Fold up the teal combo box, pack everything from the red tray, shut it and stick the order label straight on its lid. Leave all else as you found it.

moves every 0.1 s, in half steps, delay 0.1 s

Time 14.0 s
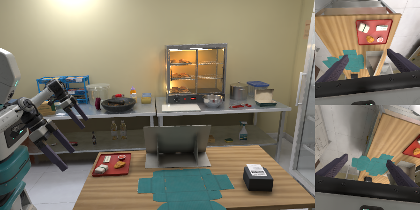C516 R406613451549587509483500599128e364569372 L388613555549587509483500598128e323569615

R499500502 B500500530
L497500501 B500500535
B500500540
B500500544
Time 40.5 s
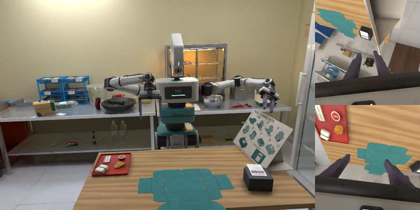C516 R484622579501590457600500503096e414573635 L673616591453550427584550480040e668591706

R496556449513500499500 L420488415500566500500
R496554449513502499484 L419494417501562498497
R497554447513502501500 L414510423507544494500
R497554447513500501484e525510469 L409526432514524486491
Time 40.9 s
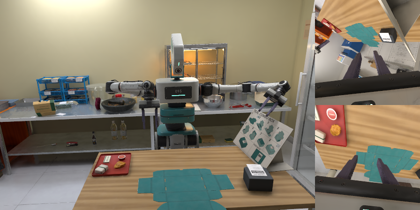C516 R483634567501594467600500502064e418577628 L655615573428552455569550447037e671596669

R496554449513500501500 L405540448517504479500
R496556449513500501484 L403552456521488474495
R497556447513500501500 L405562463522480472500
R497556447511500500485 L406564465522480472494
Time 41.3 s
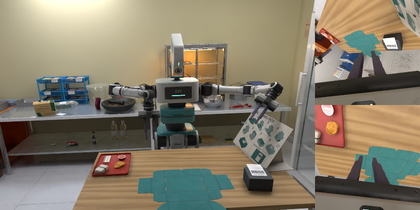C516 R483646556500597478600500502032e425581620 L633626563441571463579544457026e669597660

R497556447511500500500 L406564465521482474500e484494447
R497556447513500501483 L406562465521482474495
R497560452513500501500 L408562466521482474500
R497564458513500501500 L408562466521482474495
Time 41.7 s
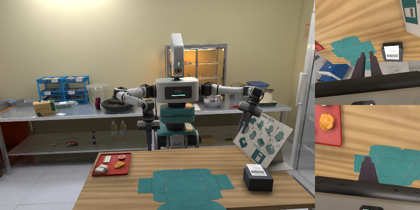C516 R482659545500599488600500503000e436587612 L613640555462587469592532475015e663596645

R499568470 L408562466521482474500
R499574480502502501500e525532486 L408562466521482474500
R500576489e513532494 L408560466521482474500
R501574496498500499500e509534495 L410562467519484473491
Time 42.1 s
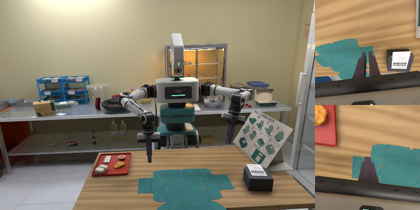C516 R482675540500600492600500502000e442595608 L593653547484597481599515492009e645596623

R500548500 L417572470518486475500
R500516500 L430584477515486478500e382520439
L456600485509492488500e421532467
L483610493501498496500
